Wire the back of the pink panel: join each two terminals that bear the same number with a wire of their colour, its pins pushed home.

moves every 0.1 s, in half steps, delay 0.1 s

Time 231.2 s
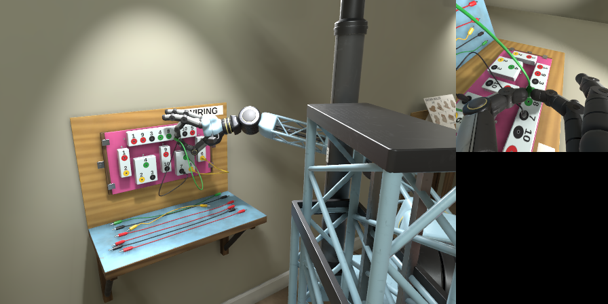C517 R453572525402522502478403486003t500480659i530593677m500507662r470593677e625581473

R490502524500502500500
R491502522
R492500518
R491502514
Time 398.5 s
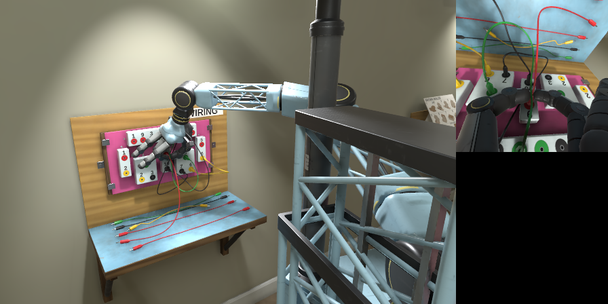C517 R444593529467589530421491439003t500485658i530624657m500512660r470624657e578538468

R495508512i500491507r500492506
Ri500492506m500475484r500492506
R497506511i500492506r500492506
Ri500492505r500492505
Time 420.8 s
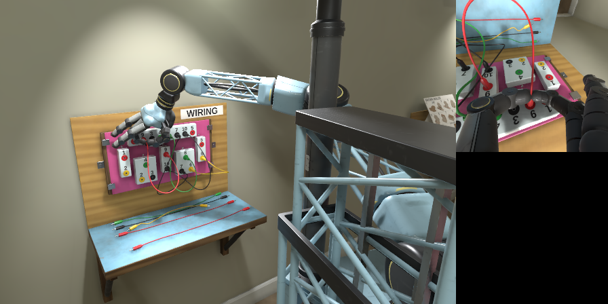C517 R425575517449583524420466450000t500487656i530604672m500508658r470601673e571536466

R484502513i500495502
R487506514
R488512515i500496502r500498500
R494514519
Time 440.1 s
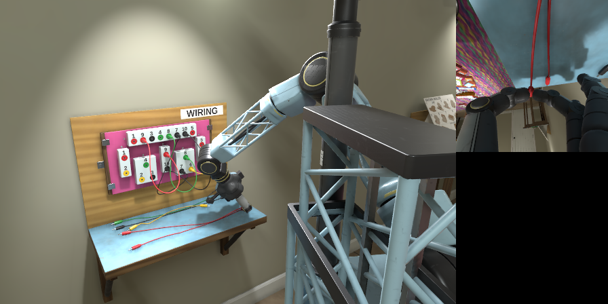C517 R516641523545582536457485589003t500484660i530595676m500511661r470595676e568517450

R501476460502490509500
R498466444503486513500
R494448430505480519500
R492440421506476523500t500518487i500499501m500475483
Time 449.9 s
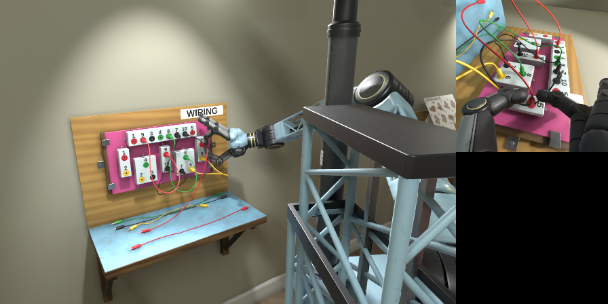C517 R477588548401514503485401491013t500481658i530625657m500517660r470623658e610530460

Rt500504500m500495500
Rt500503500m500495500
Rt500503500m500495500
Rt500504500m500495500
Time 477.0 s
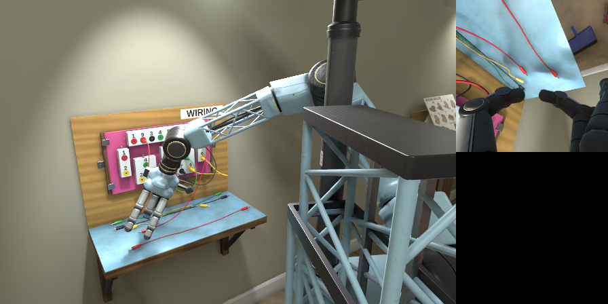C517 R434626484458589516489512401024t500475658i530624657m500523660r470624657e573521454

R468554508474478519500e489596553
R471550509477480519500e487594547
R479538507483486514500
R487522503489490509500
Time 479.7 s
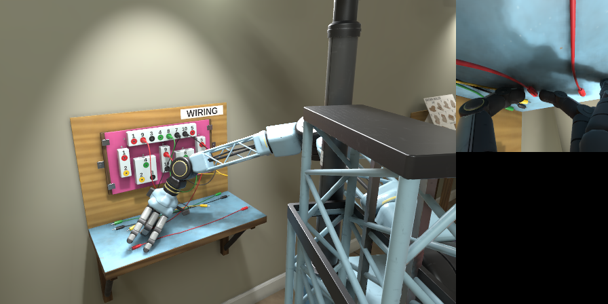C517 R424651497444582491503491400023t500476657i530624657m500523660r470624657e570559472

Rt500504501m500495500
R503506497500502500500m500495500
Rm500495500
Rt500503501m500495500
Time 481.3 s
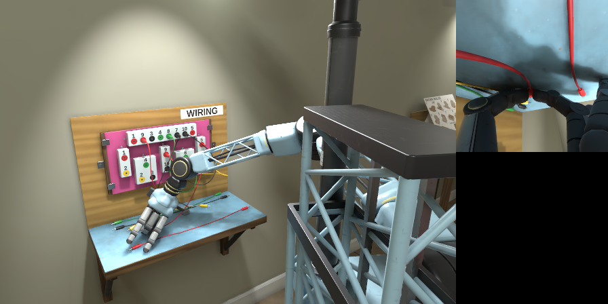C517 R424651497444583491503491400005t500482657i530624658m500511660r470618663e570558472

R502504499i500492506m500491495r500497502
R502500499t500506498i500493506r500497502
R503492497i500492506m500490494r500496503
R506482495t500507497m500489494
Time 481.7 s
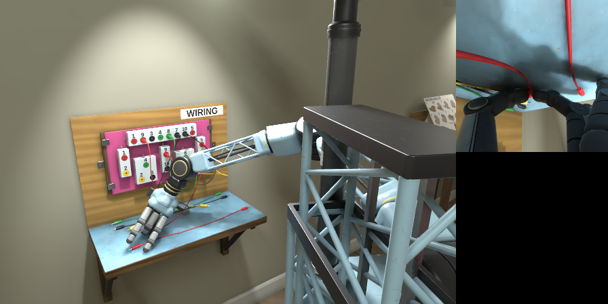C517 R424651497445583490503490401004t500483658i530621660m500511660r470614665e570559472

R513474487t500508496m500488493r500497502
R522470477i500493505m500487493r500497502
R531470469t500509495i500492505m500486492r500495503
R536474465t500508496i500492505m500487493r500492505
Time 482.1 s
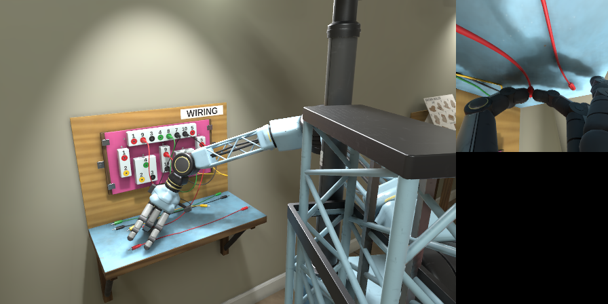C517 R427646494444583491502491400004t500483658i530612667m500511660r470610668e573554471

R530482470i500492505r500492505
R520488481i500492505r500492505
R510494490i500492505r500494503
Ri500493503
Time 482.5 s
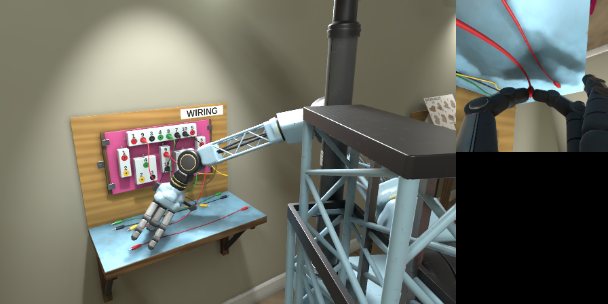C517 R432642489444582492502492400004t500483658i530602673m500510661r470601674e579546469

Rr500497501
Ri500497501r500497501
R503500500
R506494498i500498501r500498501
R511484494498502501500
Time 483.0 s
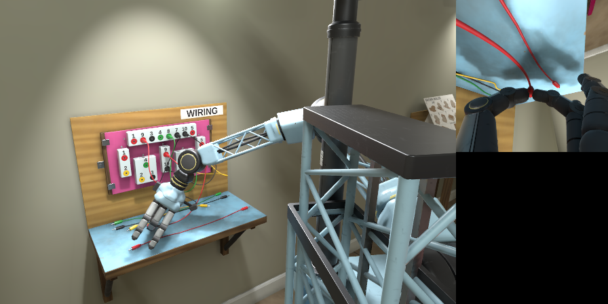C517 R432642488444583491503491400004t500483658i530596675m500510661r470596676e579546469

R518466488496506501500
R527448483494512502500
R536428481493516504500
R542416478490520503500t500509495m500486491
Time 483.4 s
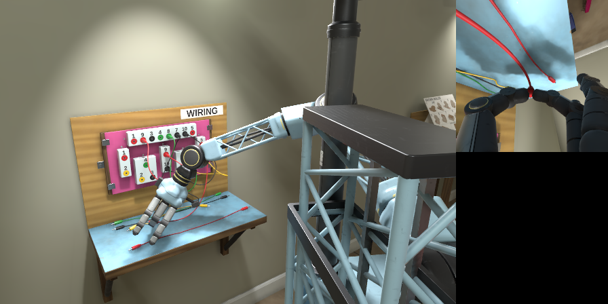C517 R435636486443582492498489401004t500483658i530595676m500510661r470595676e583541467

R543406480488524505500t500510494m500484490
R540398483487526506500t500512493m500481488
R538394489485526507500t500513492m500479486
R536394499484526506500t500515491m500477484
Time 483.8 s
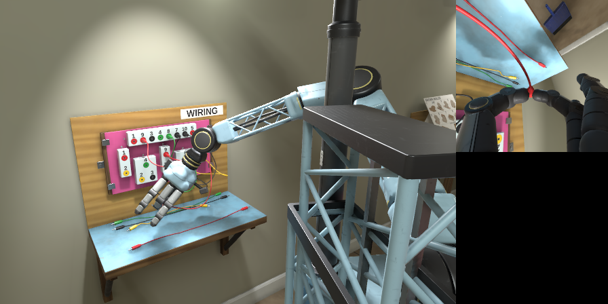C517 R443617483439579496482482403004t500483658i530595676m500510661r470595676e594525458

R535396510485526504500t500516490m500475482
R538400521487528506500
R542408535485528507500
R548418549485530507500
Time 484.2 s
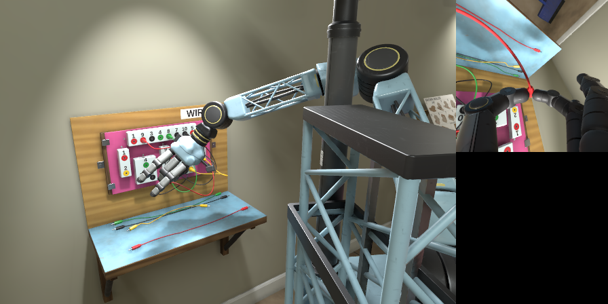C517 R450595484436577500465471411004t500483658i530595676m500510661r470595676e603513449

R550430560482532507500
R553440568484534508500
R556452578484534508500
R558462587485534507500
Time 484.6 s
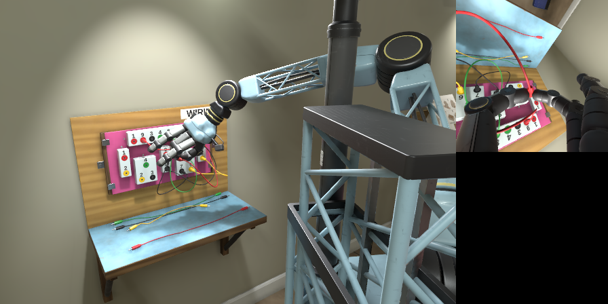C517 R460580496433574507448459425004t500483658i530595676m500510661r470595676e612507442

R557474591484532506500
R555482592484532506500
R549490591485530507500
R540492586488528507500
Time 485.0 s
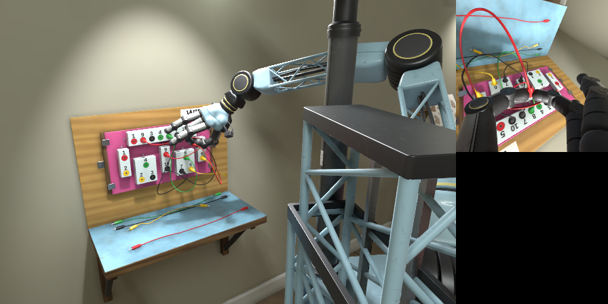C517 R471573514432572514435449444004t500483658i530595676m500510661r470595676e616507441

R525498578491522505500
R510500569494514502500
R498502554498508501500
R492502540498506501500t500516491m500476484r500499500
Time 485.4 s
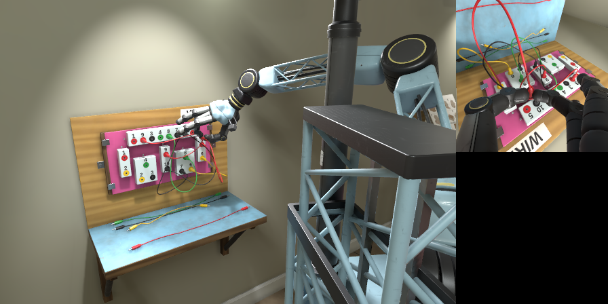C517 R476572530432571519429443459004t500483658i530595676m500510661r470595676e615510444

R491500523t500513492i500499501m500480487r500498501
R494500515t500510494i500497501m500484490r500497501
R499502508t500509495i500498501m500486492r500498501
Ri500499500r500499500
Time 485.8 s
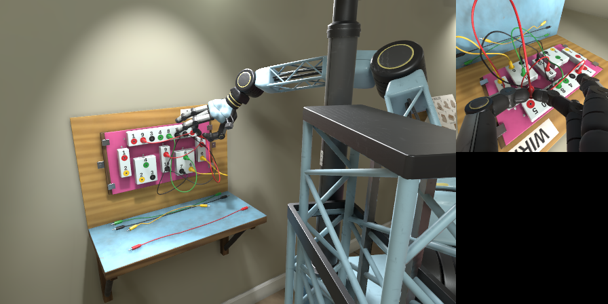C517 R474572537432571520428442461004t500483659i530594677m500511661r470593677e611512447

Ri500501499r500501499
hold
hold
R497498513497494497500
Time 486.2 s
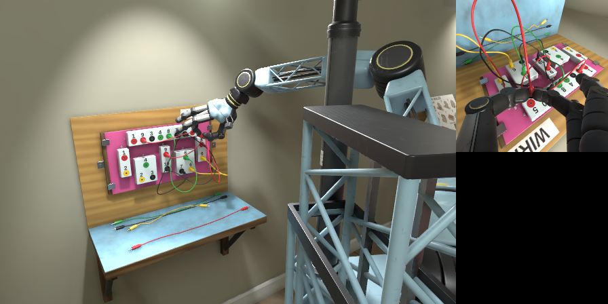C517 R474572537432571520428442461004t500483659i530593676m500511661r470593676e611512447

R492496525495488497500
R490498535491486495500i500501500m500485491r500501500
R490498532491488495500m500486492
R491498523495492497500m500485491
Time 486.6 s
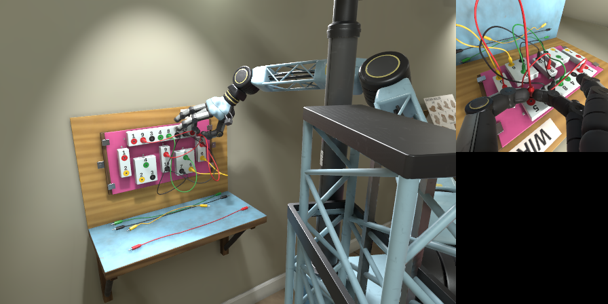C517 R472571542433573512430443458004t500483659i530594676m500511661r470594676e606518453

R491504515t500511493m500482489
Rt500509495m500486492
hold
hold
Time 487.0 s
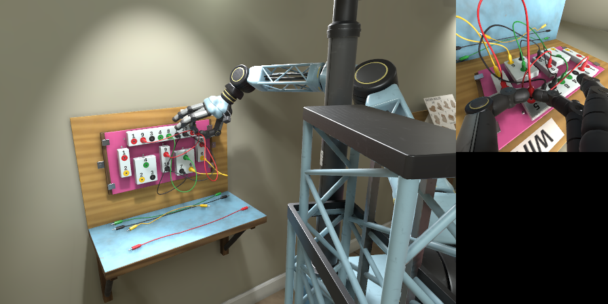C517 R471572544434574509430443457004t500483659i530594676m500511661r470594676e601523457

hold
hold
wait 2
R498502501
R497502503
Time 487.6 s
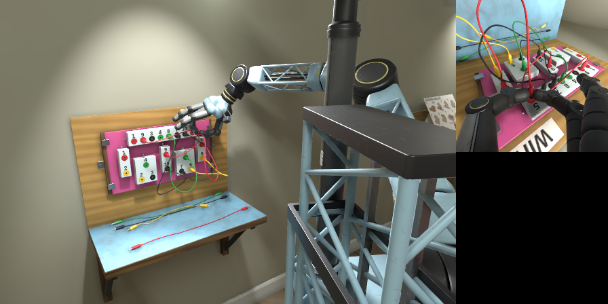C517 R471572544434574509430443457004t500483659i530594676m500511661r470594676e601523456

R495504504
R495504504
R495504504
R495504504
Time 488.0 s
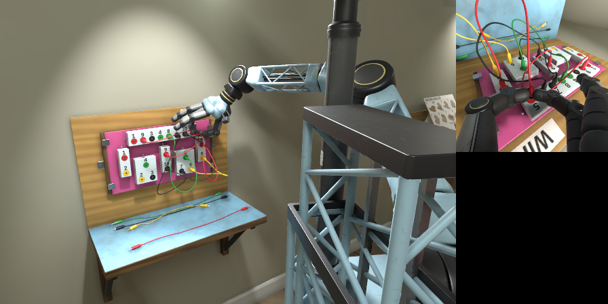C517 R469572545433574509430443457004t500483659i530594676m500511661r470594676e600523457

hold
Rt500510494m500483490
Rt500512493m500481488
Rt500513492m500479486
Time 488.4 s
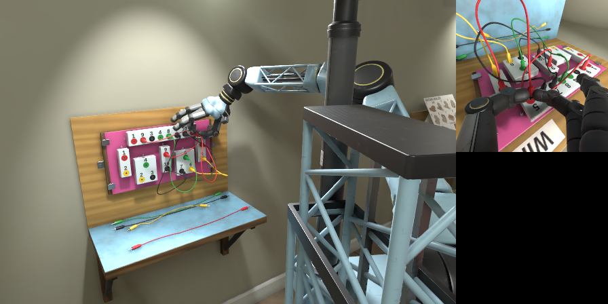C517 R469573545434574509430443457004t500483659i530594676m500511661r470594676e599524457

Rt500515491m500477484
Rt500516489m500474482
Rt500517489m500473481
R504500499
R509500492
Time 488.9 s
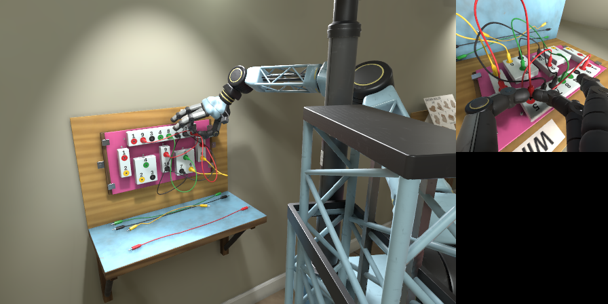C517 R469573545434574509430443457004t500483659i530594676m500511661r470594676e599524457

R510500490
R505498491t500514491i500499501m500478485r500499501
R499500498t500511494i500496502m500483490r500496502
R497500505t500509495i500497501m500486492r500497501
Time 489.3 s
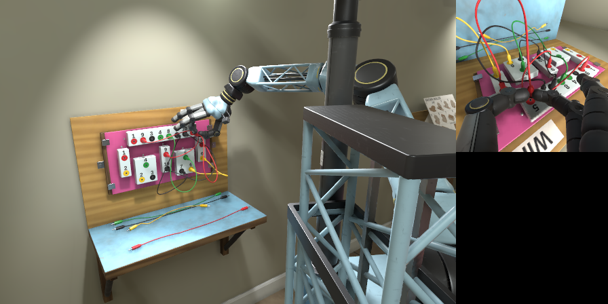C517 R470572544433574509430443457004t500483659i530594676m500510661r470594676e601523456

R496500508i500499500r500499500
R497500505i500502499r500502499
R500502503
hold
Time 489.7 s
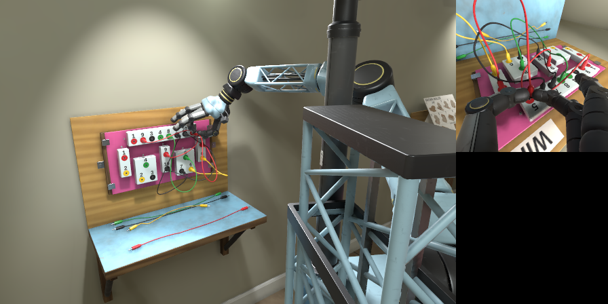C517 R468572545434574509430443457004t500483659i530592677m500510661r470592677e599523457

R503502503t500511494i500501499m500483490
Rt500513493m500481488r500501499
Rt500514491i500501500m500478485
R504502499t500516490i500501500m500475483
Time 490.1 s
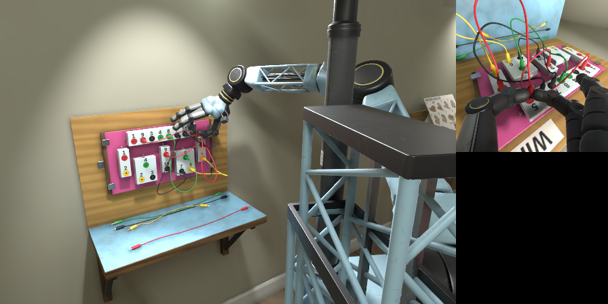C517 R468572545434574509430443457004t500483659i530593676m500510661r470593677e599524457

R509502492t500518489m500473481r500501500
R511502491t500518488
R512504495t500515491i500498501m500478485r500499501
R507506505t500511493i500496502m500482489r500495502
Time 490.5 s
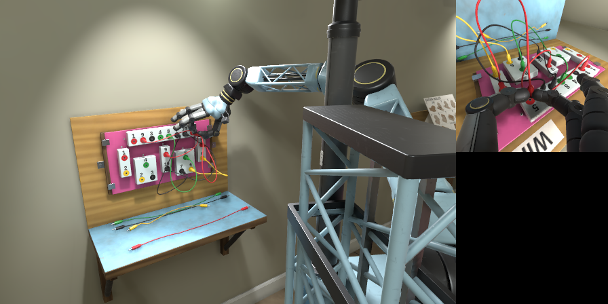C517 R470572544434574509430443457003t500484659i530595676m500510662r470595676e601523457

R502504509t500510494i500497501m500485491r500497501
R499502508i500499500r500499500
R497500505i500502499r500502499
hold
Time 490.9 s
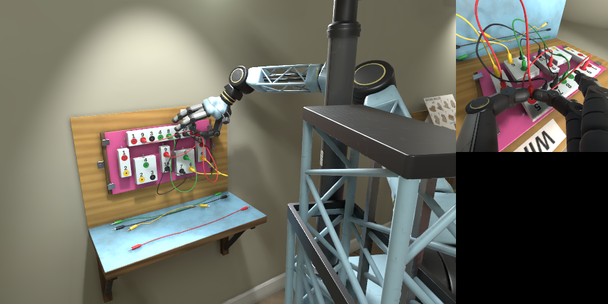C517 R470573546433574509430443457003t500483659i530591678m500510662r470592677e600524457

R501500502
Rt500511493m500483489r500502500
Rt500513492i500501499m500480487
Rt500515491m500477485
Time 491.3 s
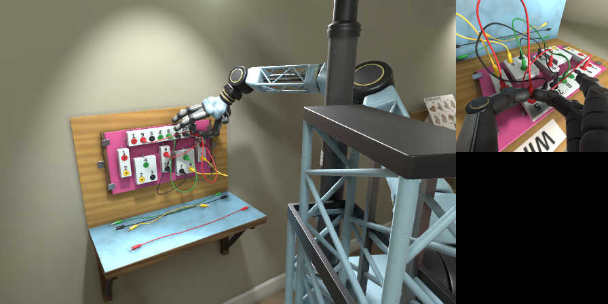C517 R469573546434574509430443457004t500483659i530593677m500510662r470594676e599524457

Rt500516490m500475483
Rt500517489i500501500m500474482
R504502499t500518488m500473480
R508502494
R510500490t500517489i500499501m500474482r500499500
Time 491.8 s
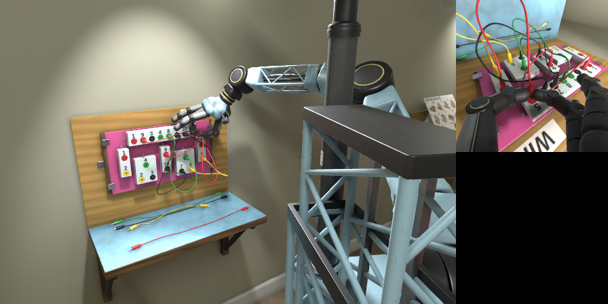C517 R469573546434574509430443457003t500483659i530595676m500510662r470595677e600524457

R506494492t500514491i500497501m500479486r500498501
R502494499t500510494i500496502m500484491r500497501
R498496504i500498501m500485491
R498500507i500501500r500500499
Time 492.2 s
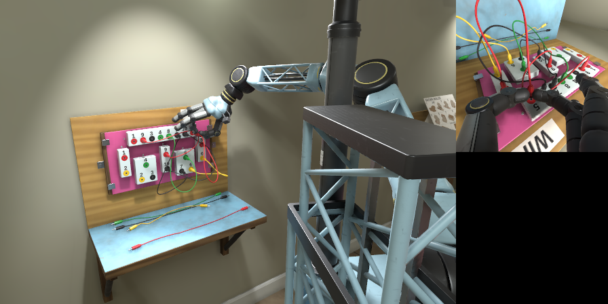C517 R470572545433574509430443457003t500483660i530593677m500510662r470593677e601523457

R498502507
R499502506
hold
hold
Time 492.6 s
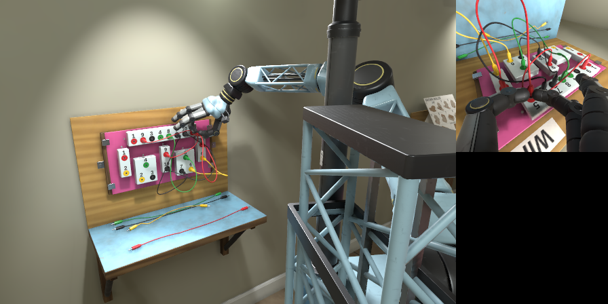C517 R469572546433574509430443457003t500483660i530593677m500510662r470593677e599524457

R503502500
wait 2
R501502502
R500502503
R501502504i500501499m500484490r500501500
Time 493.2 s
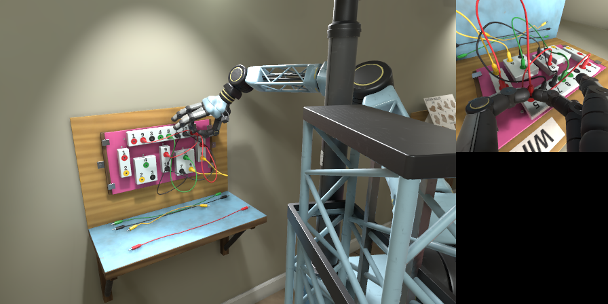C517 R469572546433574509430443457003t500483660i530593677m500510662r470593676e599524457

R501502504t500512492m500481488
R501502504t500514491m500479486r500501500
R499502506t500515490m500477484
Rt500517489m500475482
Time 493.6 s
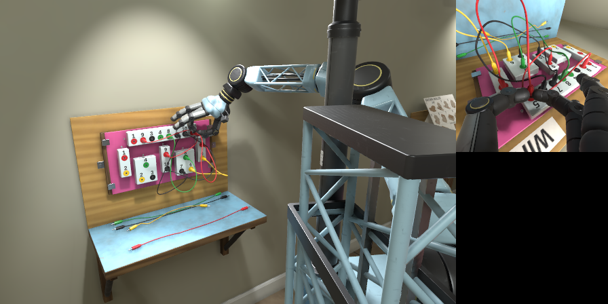C517 R469572547434574509430443457003t500483660i530594676m500510662r470594676e598524458

R499502506t500518488m500473481
R501502507
R499502506
R501502504
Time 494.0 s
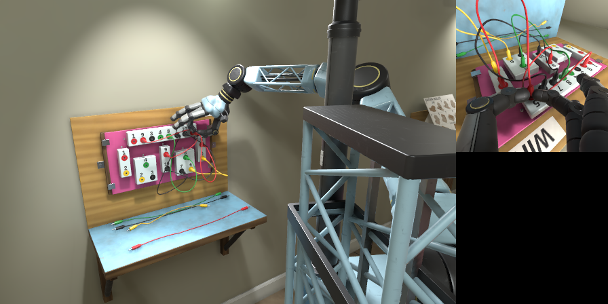C517 R468572548434574509430443457003t500484660i530594676m500511662r470595676e597525458

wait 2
Rt500517489i500502499m500474482r500502499
Rt500509493i500513493m500486489r500513493
Rt500500497i500525485m500501497r500520488
Rt500496498m500507498r500525484
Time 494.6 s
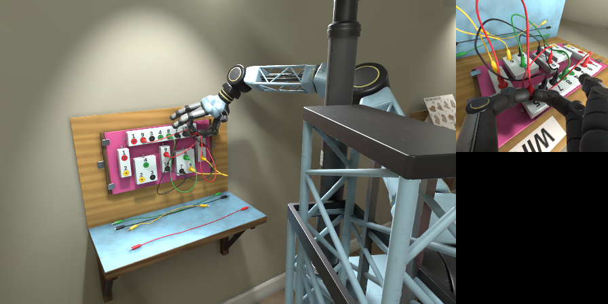C517 R468572548434574509430443457004t500484659i530601673m500511661r470601673e597525458

Rt500495499i500515489m500508499r500518487
Ri500509492r500512491
Rt500498500i500506495r500505496
Rm500501500
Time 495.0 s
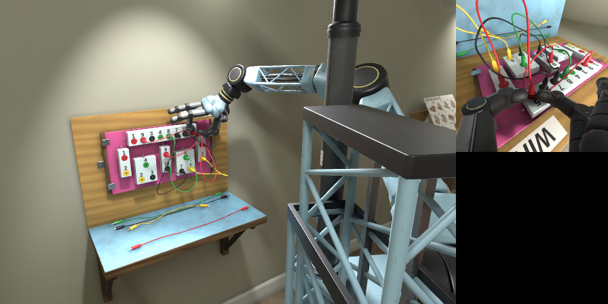C517 R468572548434574509430443457015t500480658i530622659m500518660r470624657e597525458

R503502497
R505504493
R505506488
R506508485m500500501
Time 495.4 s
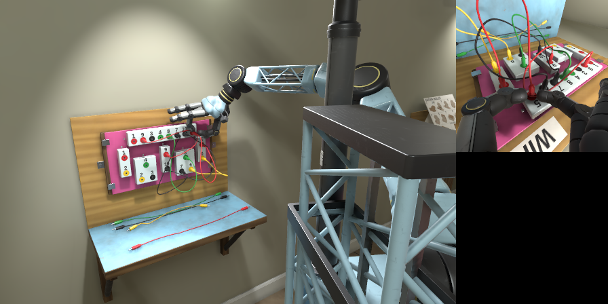C517 R468572547434574509430443457016t500479657i530625657m500518659r470625657e597525458

R507510484
R509510482
R509508482
R506508485t500501501
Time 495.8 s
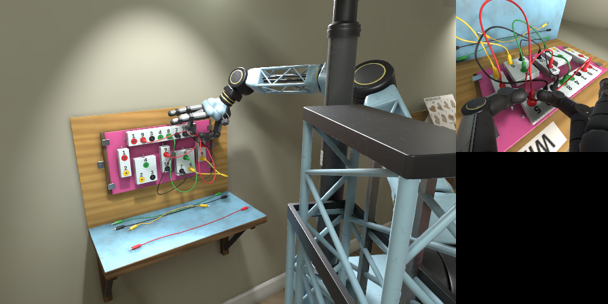C517 R469574544433574509430443457016t500479657i530625657m500519660r470625657e600523457

R504506489
R505504496
hold
hold
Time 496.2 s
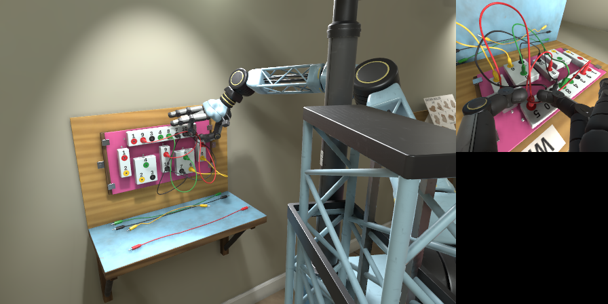C517 R470575543434574509430443457015t500480658i530625657m500519660r470625657e602522456

hold
R503500497t500503500m500496500
Rt500505500m500495500
R503500497m500494500
Rt500504500m500494500
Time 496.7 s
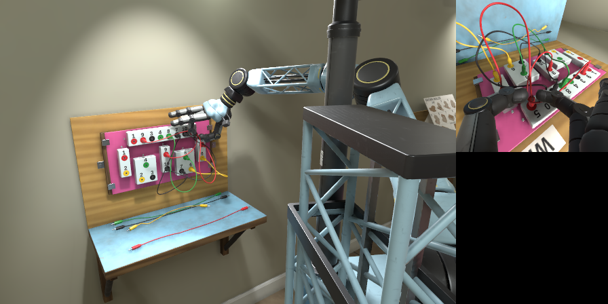C517 R470575542433574509430443457010t500482658i530625657m500516661r470625657e602522456

R500502500t500504500m500494500
R498502504t500504499m500494499
R495504507t500505499m500499499
R493504511t500505499
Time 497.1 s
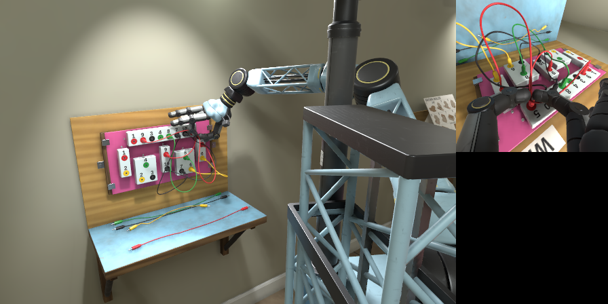C517 R470575542433574509430443457001t500486659i530625657m500510661r470625657e602522456

R491504515t500505497i500497503m500490495r500497503
R490504516t500510493i500493506m500481489r500493506
R490506513t500515489i500493506m500473482r500493506
R493506511i500492506m500474483r500492506
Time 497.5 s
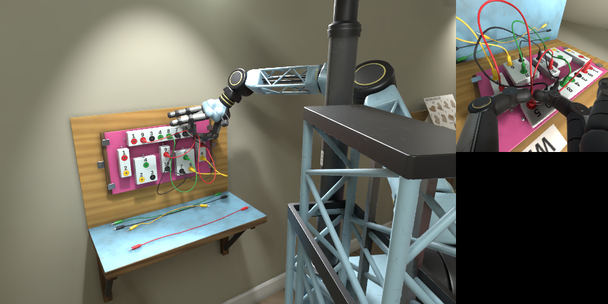C517 R468575544433574509430443457001t500487658i530622659m500511660r470622659e600524457

R493506511t500514491i500492506r500492506
Ri500492506r500492506
Ri500492505r500492505
Ri500492505m500475485r500492505
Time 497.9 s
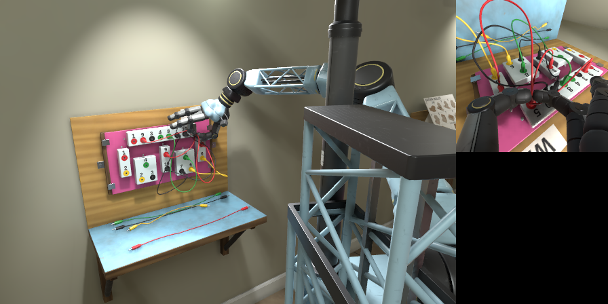C517 R468575545433574509430443457000t500487657i530612667m500511659r470613667e599524458

Ri500492505r500492505
R492500512i500492505r500492505
R490496516i500493504
R486498514e466518512
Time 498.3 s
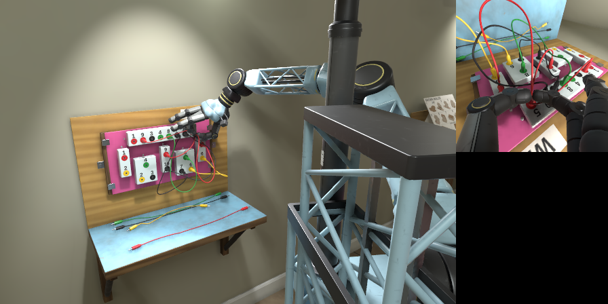C517 R468575545433574509430443457000t500487657i530603673m500510659r470603673e599524458

R483502511
R483508511
R486512511i500498501
R491516515
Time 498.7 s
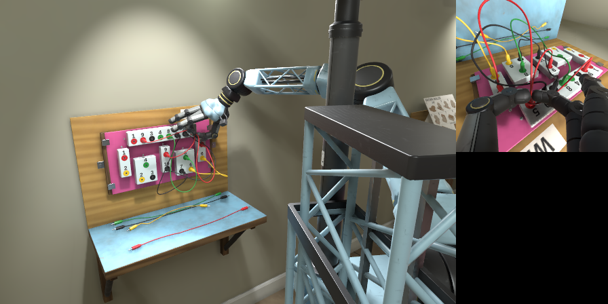C517 R468575545434574510430443457000t500486656i530599675m500509658r470600675e599525458

R495518519
R499516521
R502512522
R499506521
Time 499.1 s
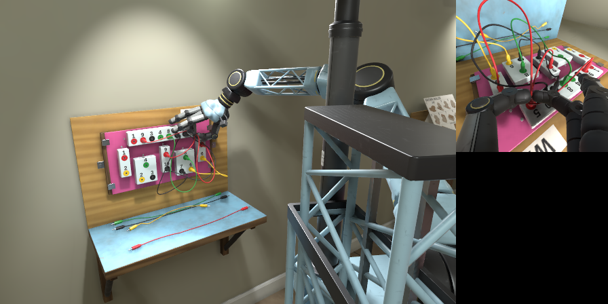C517 R468575545433574510430443457000t500486656i530597676m500510658r470600675e599525458

R498502520
R496504514
R496506508
R496508508
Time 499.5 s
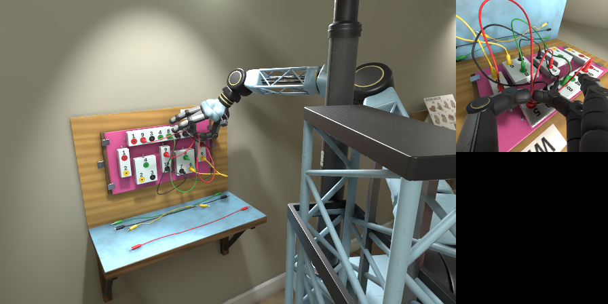C517 R468575545433574509430443457000t500487656i530597676m500510658r470600675e599525458

R494508508
hold
hold
R499506506r500501499
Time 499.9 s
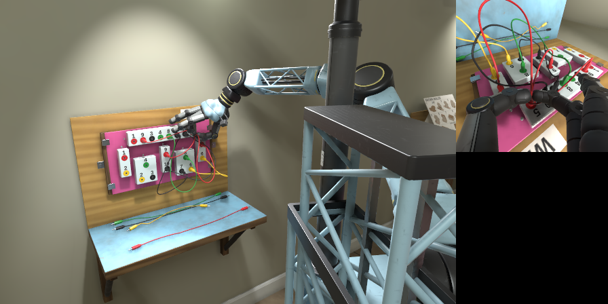C517 R468575545433574510430443457000t500487656i530597676m500510658r470600675e600525458

R501506502t500510495i500507496m500483491r500507496
R506504501501502504500t500501499i500519488m500496498r500514491
R509500498504504507500t500495501i500519488m500506501r500516489
R514494499503506510500t500494501i500516489m500507501r500514490
